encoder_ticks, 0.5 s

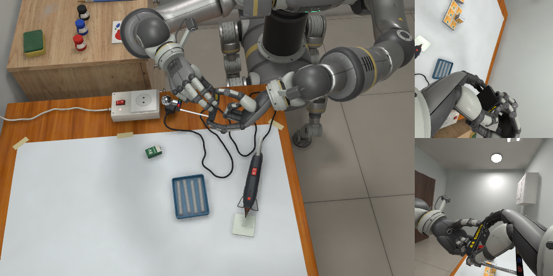R joints 87 75 -8 106 97 -48 31, 715 -332 409, 46 66 -59, 83 -9 55, 68, tips 14 -2 105, 19 79 105, 6 79 105, -9 36 47, -18 35 43. L joints 139 -8 -73 55 116 -41 116, 736 -327 406, -24 -95 21, -50 30 81, 57, tips 13 -5 105, 20 -74 106, 5 -74 105, -8 -34 56, -17 -33 50. Torso joints 81. Camera 1249 -363 1116, -53 2 -85, 7 100 -3
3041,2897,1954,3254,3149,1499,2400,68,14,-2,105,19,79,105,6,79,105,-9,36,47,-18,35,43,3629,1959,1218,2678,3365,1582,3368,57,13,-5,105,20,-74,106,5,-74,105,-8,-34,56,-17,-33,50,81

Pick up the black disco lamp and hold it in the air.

3041,2897,1953,3254,3149,1499,2400,53,15,29,104,19,60,105,5,64,104,-9,36,47,-18,35,43,3629,1959,1218,2679,3365,1582,3368,42,13,-13,105,20,-69,106,5,-65,105,-8,-33,55,-18,-33,50,81
